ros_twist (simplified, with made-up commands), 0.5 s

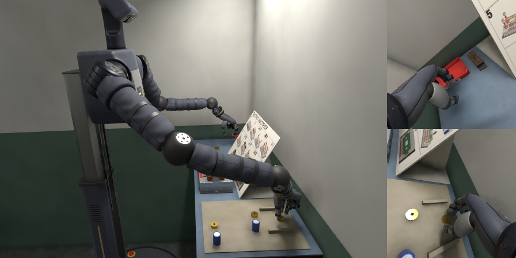R 645 -263 886, 0 0 -100, 62 79 0, 31, tips 15 23 124, 24 69 126, 6 70 125, -9 40 66, -21 39 59. L 539 448 929, 0 1 -100, -100 -3 0, 29, tips 14 -25 124, 24 -69 125, 6 -69 125, -10 -40 66, -22 -39 60. Base. Camera 369 -1039 1475, -3 95 -32, 100 2 -4

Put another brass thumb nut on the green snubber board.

right_twist: {linear: {x: -0.002, y: 0.001, z: -0.031}, angular: {x: 0.00, y: 0.00, z: 0.00}}
right_gripper: {position: 0.017}
right_thumb: {thumb_x: 0.000, thumb_y: 0.013, thumb_z: 0.000}
right_index: {index_x: 0.000, index_y: -0.004, index_z: -0.002}
right_middle: {middle_x: 0.000, middle_y: -0.013, middle_z: 0.000}
right_ring: {ring_x: 0.000, ring_y: 0.000, ring_z: 0.000}
right_little: {little_x: 0.000, little_y: 0.000, little_z: 0.000}
left_twist: {linear: {x: 0.000, y: 0.000, z: 0.000}, angular: {x: 0.00, y: 0.00, z: 0.00}}
left_gripper: {position: 0.029}
left_thumb: {thumb_x: 0.000, thumb_y: 0.000, thumb_z: 0.000}
left_index: {index_x: 0.000, index_y: 0.000, index_z: 0.000}
left_middle: {middle_x: 0.000, middle_y: 0.000, middle_z: 0.000}
left_ring: {ring_x: 0.000, ring_y: 0.000, ring_z: 0.000}
left_little: {little_x: 0.000, little_y: 0.000, little_z: 0.000}
cmd_vel: {linear: {x: 0.000, y: 0.000}, angular: {z: 0.000}}
